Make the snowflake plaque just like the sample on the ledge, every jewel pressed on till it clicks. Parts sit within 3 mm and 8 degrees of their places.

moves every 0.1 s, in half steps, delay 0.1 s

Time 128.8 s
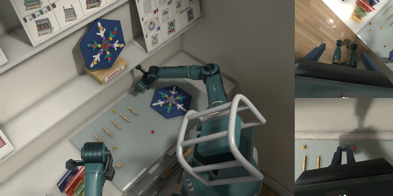C550 R481827537457586527553500585015e570753496 L457745360500600500526500596110e463718291

R592502432497522499500
R582504438499520498500
R566504450499516498500
R547508465498510501500
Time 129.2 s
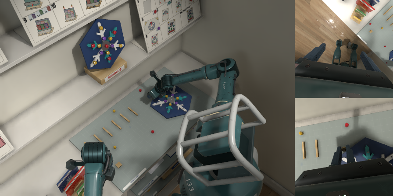C550 R500827523462586533565500576015e586743494 L457745360500600500526500596110e463718291

R529510478498506501500e518496494
R515510489
R503508498
R502506499
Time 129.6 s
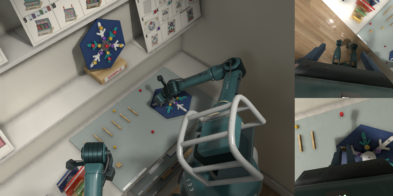C550 R507828518463586535569501572015e591741492 L457745360500600500526500596110e463718291

R500504500
hold
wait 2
R500502500
R500506500
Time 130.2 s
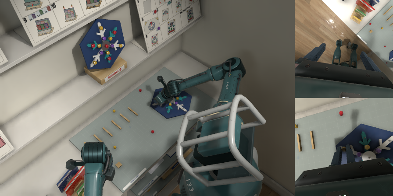C550 R507829518463586534569501572015e591741492 L457745360500600500526500596110e463718291

R501510502
R501512502
R500510500
R499510498
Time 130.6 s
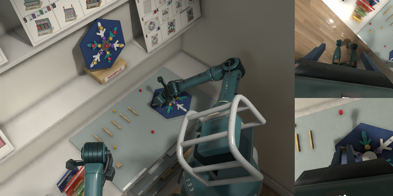C550 R507830518463586534569501572015e590742493 L457745360500600500526500596110e463718291

R500510500
R500510500
R500510500
R500512500
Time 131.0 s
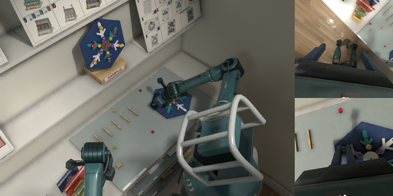C550 R507833518463586534569501572015e589742493 L457745360500600500526500596110e463718291

hold
R499502503
hold
hold
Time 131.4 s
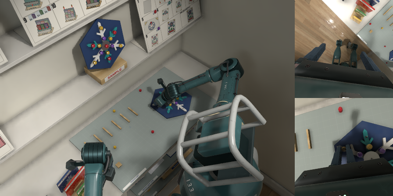C550 R507834518463586534569501572015e589743493 L457745360500600500526500596110e463718291

hold
R499500503502500499514
R499500503502500499506
R500500500
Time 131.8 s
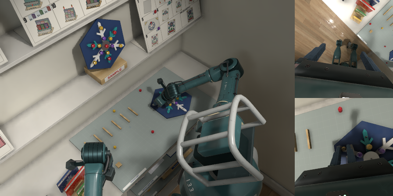C550 R507834518463586535569500572023e589743493 L457745360500600500526500596110e463718291

hold
hold
hold
R500490500
R500480500
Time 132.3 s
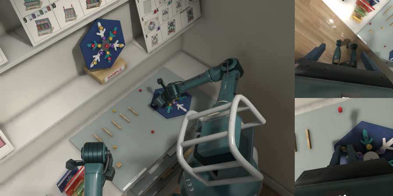C550 R507834518464586535569500572021e589743493 L457745360500600500526500596110e463718291

R502474499
R508474498497502499500
R531484489495510496500
R561494481494518494511
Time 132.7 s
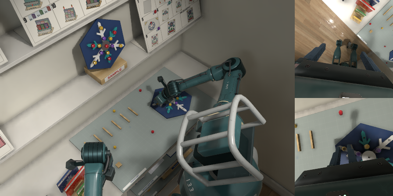C550 R508829518464587535569500572021e591741492 L457745360500600500526500596110e463718291

R591500470490524492500
R612502462488530491500e560462467
R622502459486532492500
R622502459486532492500
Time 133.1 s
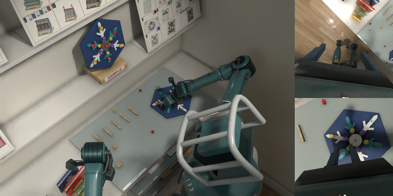C550 R526828512475591534581500559032e601734487 L457745360500600500526500596110e463718291

R623504460485534490500
R615504463484532493500
R597510468485526495500e534468459
R577516473488520495500e527482470
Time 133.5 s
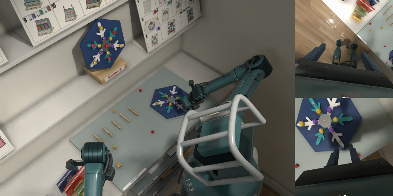C550 R552828504488595529593500538032e612724478 L457745360500600500526500596110e463718291

R546518484494512497500e509494488
R522516494497506499500e502500499
R506512499
R502506499
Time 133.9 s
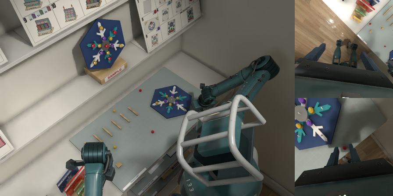C550 R563831500492597525596500528032e615722474 L457745360500600500526500596110e463718291

hold
hold
hold
hold
R498506501
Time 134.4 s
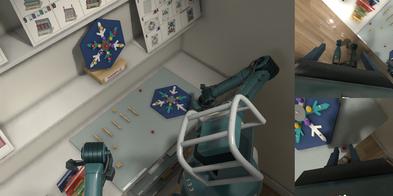C550 R563832500492597525596501528032e615722474 L457745360500600500526500596110e463718291

R498512501501502497495
R497518499
R497520499500500500500
R500516500
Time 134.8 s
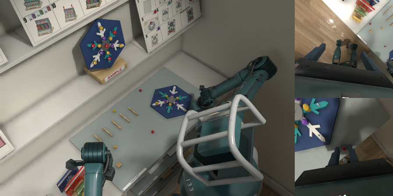C550 R563835500494597525596499527027e614724476 L457745360500600500526500596110e463718291

R500510500
R500504500
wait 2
R500500500500500500473
hold
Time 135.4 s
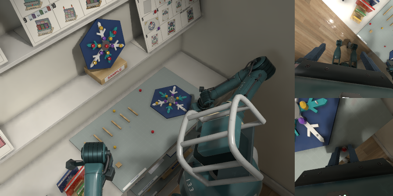C550 R563837500493597525596500527027e614726477 L457745360500600500526500596110e463718291

hold
hold
hold
hold
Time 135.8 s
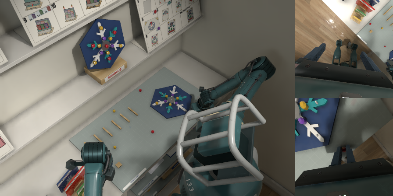C550 R563837500493597525596500527015e614726477 L457745360500600500526500596110e463718291

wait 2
R500484500
R500468500
R489458502500498500500
R471458506500496500500
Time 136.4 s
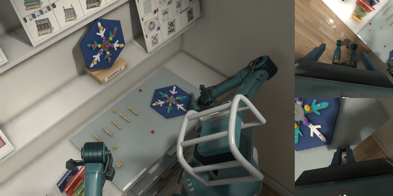C550 R563833500493597525596500527015e614723475 L457745360500600500526500596110e463718291

R436472514500492500500
R405488521500488500500
R387498525500486500500e449552555
R387498525500484500500e444558551
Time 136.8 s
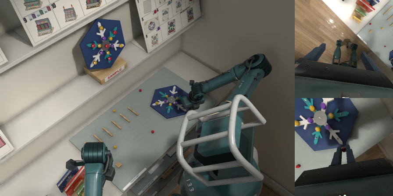C550 R547828503492597524594500534015e610724479 L457745360500600500526500596110e463718291

R399498522501486502500
R417500516501488502500
R440504512
R463506508500496500500
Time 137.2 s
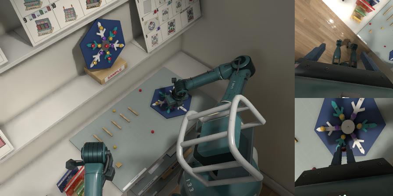C550 R527828507489597523590500543015e599735488 L457745360500600500526500596110e463718291

R484508505
R497508502
R500506500
hold
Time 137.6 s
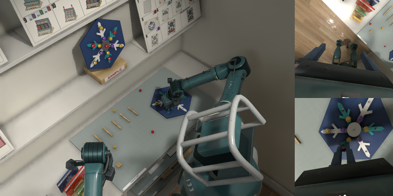C550 R524829508489597523590500544015e595738491 L457745360500600500526500596110e463718291

hold
hold
R500504500
R500506500
R498510501
